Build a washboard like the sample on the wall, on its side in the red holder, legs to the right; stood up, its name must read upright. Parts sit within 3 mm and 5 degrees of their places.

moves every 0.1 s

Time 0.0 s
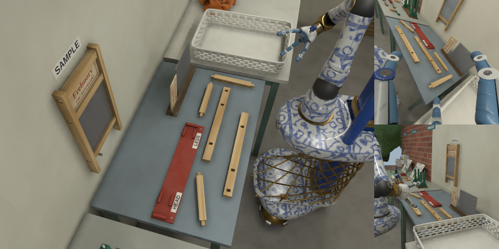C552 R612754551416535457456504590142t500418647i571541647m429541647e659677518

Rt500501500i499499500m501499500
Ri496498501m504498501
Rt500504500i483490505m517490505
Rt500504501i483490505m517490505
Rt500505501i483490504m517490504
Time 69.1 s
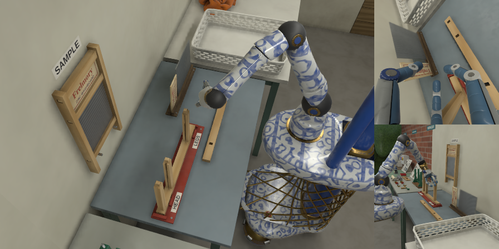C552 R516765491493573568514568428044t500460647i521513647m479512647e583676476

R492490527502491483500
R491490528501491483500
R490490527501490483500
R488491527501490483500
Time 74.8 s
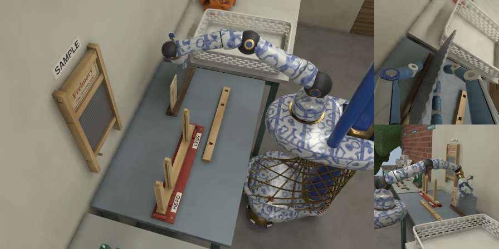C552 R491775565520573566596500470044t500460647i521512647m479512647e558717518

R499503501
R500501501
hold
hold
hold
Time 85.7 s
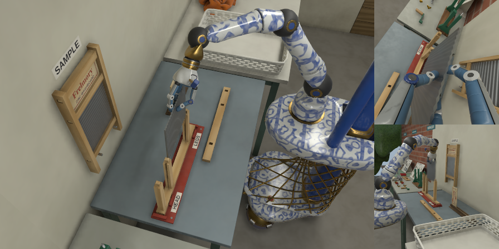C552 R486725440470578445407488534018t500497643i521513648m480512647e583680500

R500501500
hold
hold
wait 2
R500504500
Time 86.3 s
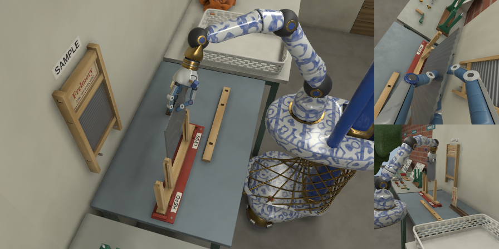C552 R486725440469578445407488534018t500497643i521513648m480512647e583680500

R500510500
R501518501
R501525501
R501529500500501500500
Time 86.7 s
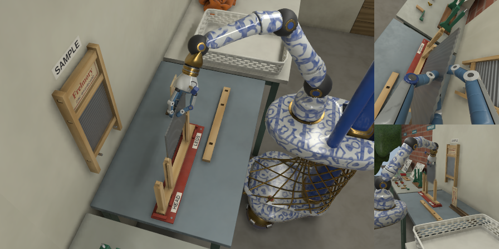C552 R486734440470578445407488534018t500497643i521513648m480512647e583681501

R500532500
R500533501
R500533501
R500532501
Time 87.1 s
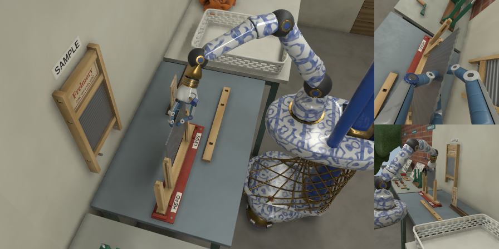C552 R486749440469577445407488535018t500497643i521513648m480512647e580683503

R500532500
R500532500
R501532500
R501530501
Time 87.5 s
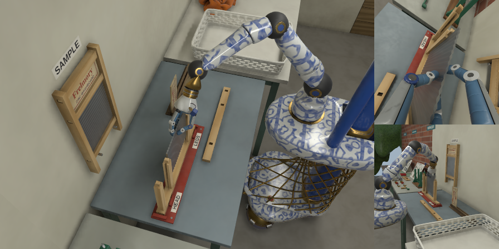C552 R486762440469578445407488535018t500497643i521513648m480512647e577686505

R501527501
R500521501
R500514500
R501508500
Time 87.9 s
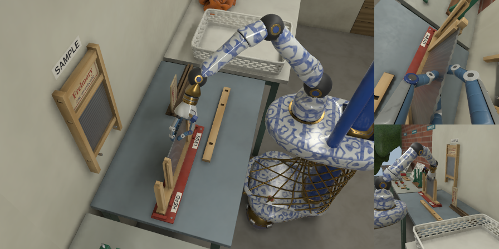C552 R486771440469577445407488535018t500497643i521513648m480512647e573689506

R501505500
R500502501
hold
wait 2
Rt500490499i506503500m492505500
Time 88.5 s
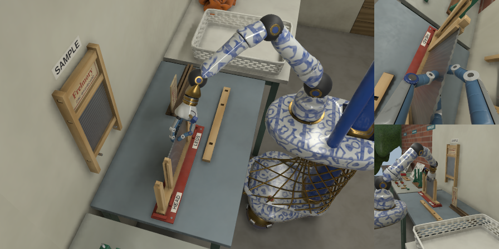C552 R486772440469577445407488535018t500497643i521513648m480512647e573690506

Rt500491498i509505500m491505499
Rt500491498i510506500
Rt500489499i505504500
Rt500483504i499499500m500500501
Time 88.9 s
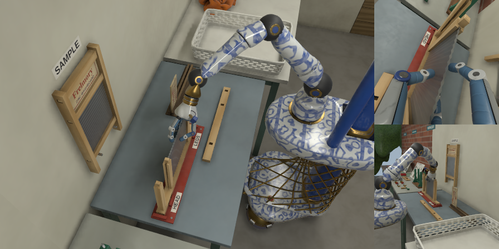C552 R486772440469577445407488535039t500486641i530518648m471517646e573690506

Rt500480505i497497499m502499500
Ri497497499
Rt500493502m502499500
R500500500500500499500m501499500
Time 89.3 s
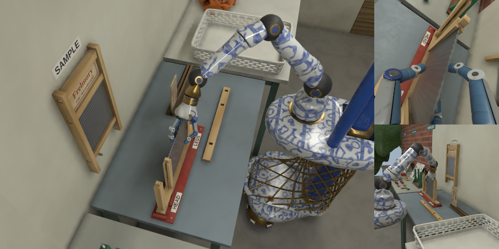C552 R486772440469577445407488535048t500467646i527516647m473516647e573690506

hold
hold
hold
R500498500e500500503
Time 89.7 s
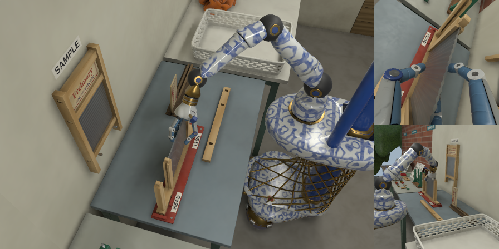C552 R486772440470578445407489535048t500466646i527516647m474515647e573690506

R499495500e501500502
R498488501e503497500
R498481501e506494498
R498474504e508492498
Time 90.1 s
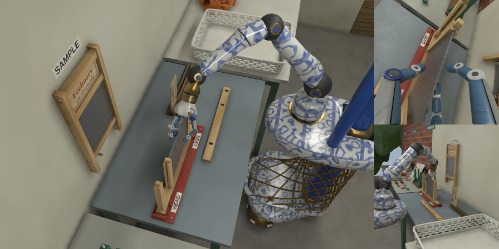C552 R486767441470578445407489535048t500466646i527516647m474515647e574689506

R498471508e509492500
R497471518500501498500e508494503
R495476528501501497500e506497507
R492481540501501496500
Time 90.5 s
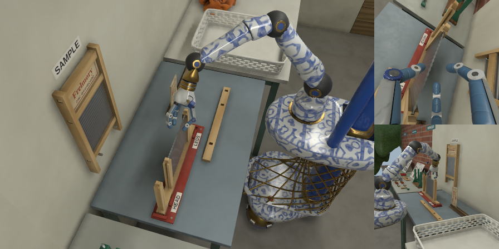C552 R485756448471579446407490536048t500466646i527516647m474515647e577686507

R490486549502500496500
R489490554503499496500
R488493555503498496500
R489497555503498496500
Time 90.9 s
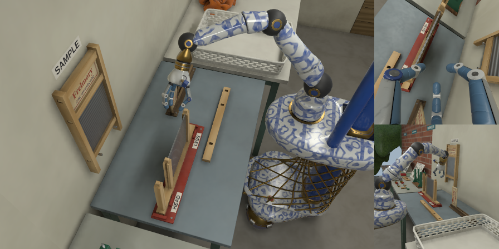C552 R481751469476582448406495535047t500466646i527516647m474515647e576690513

R490501556503498496500
R491505556503498497500
R492508555503497498500
R494513555503497498500
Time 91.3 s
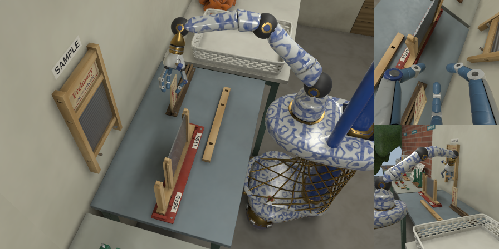C552 R478752493481585450405498531047t500466646i527516647m474515647e570698519

R496516553503498498500
R497517547502499498500
R499516540
R500512528
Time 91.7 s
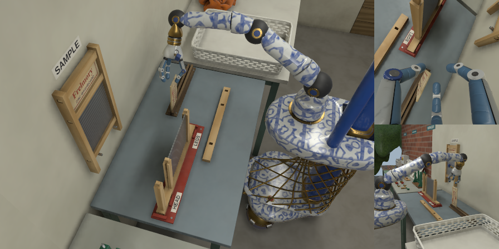C552 R477759513485586452404500529047t500466646i527516647m474515647e566709525

R500508518
R500504508
hold
hold
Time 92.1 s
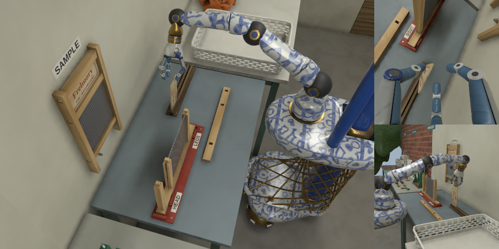C552 R477761518485586452404499529047t500466646i527516647m474515647e565712526

hold
R500500500500500499500
hold
hold
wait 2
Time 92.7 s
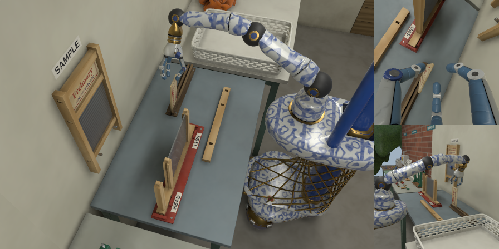C552 R477761518486587452404500529047t500466646i527516647m474515647e564712526

hold
Ri493496502m507496502
hold
Ri493496501m507496501
Ri491495500m509495500
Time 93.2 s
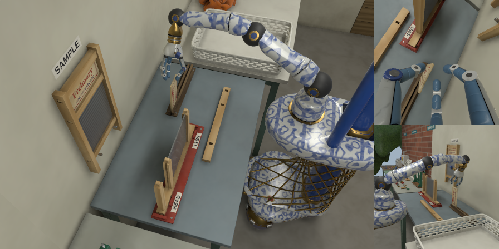C552 R477761518486587452404500529037t500466646i520512649m480511648e564712526

Ri491494499m509495499
Ri490494498m510494498
hold
hold
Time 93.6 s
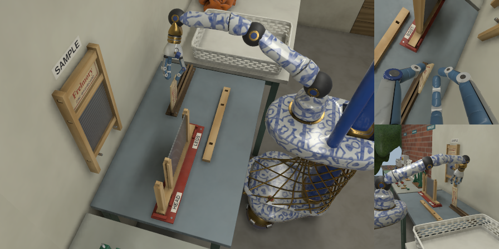C552 R477761518486587452404500529021t500466646i509505647m491505647e564712526

hold
R500504501
R499509501501500499500
R499516502
R499521501501500499500
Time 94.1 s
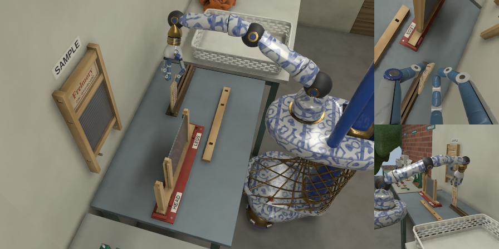C552 R477765518486587453404501529020t500466646i509505647m491505647e564714526

R500523501
R501520500
R502513500
R502507500
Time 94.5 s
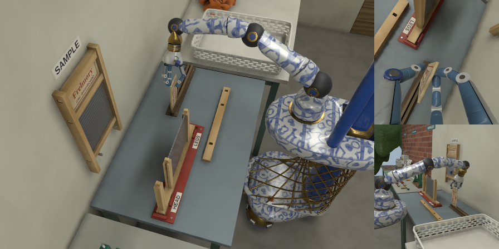C552 R477773518487587453404501529020t500466646i509505647m491505647e564715528

R501503500
hold
R500500500
hold
Rt500510500i496498499m503498499
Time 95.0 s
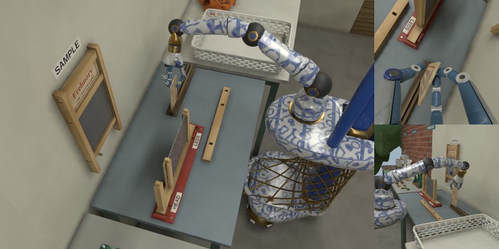C552 R477774518487587453404501529020t500467646i509505647m492505646e564714528

Rt500508504
Rt500508503
Rt500512500
Rt500516497
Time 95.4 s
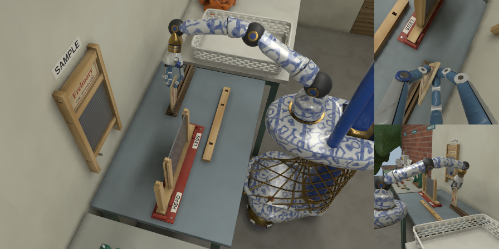C552 R477774518487587453404501529007t500481649i507503646m493503646e564714528

Rt500516496
Rt500513496
Rt500517494i498498498m503498498
Rt500518493i497495497m505495497
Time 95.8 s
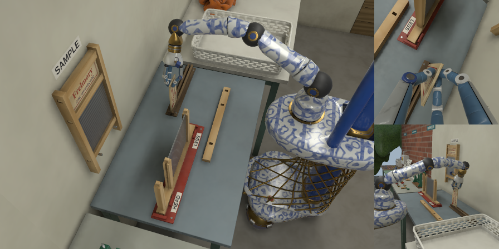C552 R477774518487587453404501529004t500489648i507506647m493506647e564714528

Rt500520491i496492495m506492495
Rt500522488i495487494m507487494
Rt500523485i494483492m508483492
Rt500522484i492481491m508481491
R500499500
R500497500
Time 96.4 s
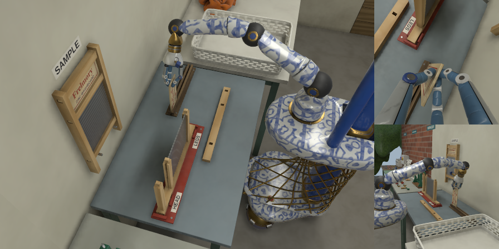C552 R477774518487587453404501529002t500490647i506506646m493506646e564714528

R500494500
R500489500
R501485499
R502479497
